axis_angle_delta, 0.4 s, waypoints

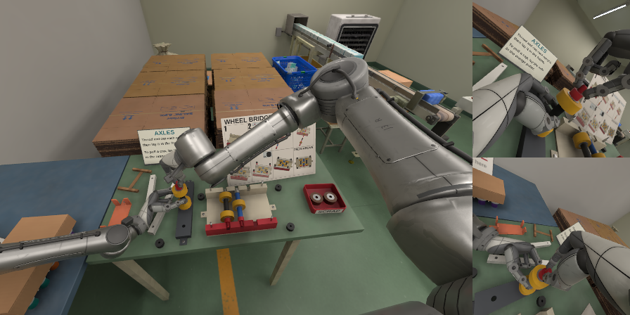R 569 109 167, 1 1 -100, 75 66 2, 2, tips 16 36 134, 18 61 136, 7 49 68, -11 47 60. L 567 114 81, 19 -96 -21, -98 -19 0, 13, tips 16 -35 134, 25 -64 135, 6 -64 135, -11 -45 61. Base. Camera 138 -13 664, 71 -13 -69, -18 -98 0

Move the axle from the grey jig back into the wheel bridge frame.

right position: 0.0 -0.2 2.3; rotation: 0.62 0.54 -0.58 0.4; gripper: 1.2; thumb: -0.1 -0.7 -0.1; index: -0.1 0.9 -0.1; middle: 0.0 0.0 0.3; ring: 0.0 -0.1 0.4
left position: 0.0 0.0 0.0; gripper: 0.0; thumb: 0.1 -1.8 -0.6; index: -0.1 1.0 -0.3; middle: 0.0 0.9 -0.4; ring: 0.0 -0.1 0.0
base: 0.0 0.0 0.0
